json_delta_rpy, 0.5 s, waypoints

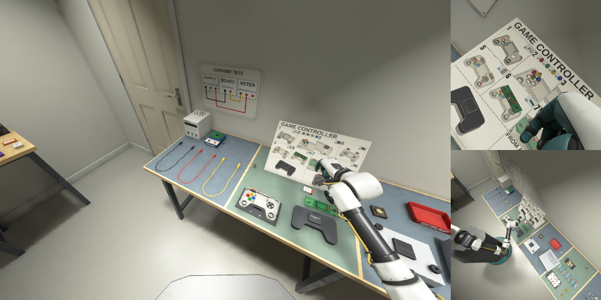R 518 -425 170, 37 -7 -93, 92 -8 38, 12, tips 15 27 124, 15 66 126, 7 43 74, -10 40 66, -21 39 60. Base. Camera 85 -6 691, 76 -1 -65, -1 -100 0

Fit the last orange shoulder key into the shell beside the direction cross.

{"arm": {"position": {"x": -0.1, "y": 0.6, "z": 0.3}, "grip": 0.13, "thumb": {"thumb_x": 0.1, "thumb_y": -0.1, "thumb_z": 0.0}, "index": {"index_x": -0.1, "index_y": 0.3, "index_z": 0.0}, "middle": {"middle_x": 0.0, "middle_y": -0.1, "middle_z": 0.0}, "ring": {"ring_x": -0.1, "ring_y": 0.0, "ring_z": -0.5}, "little": {"little_x": 0.2, "little_y": 0.0, "little_z": 0.1}}, "base": {"forward": -32.0, "left": -78.7, "turn_left": -0.2}}
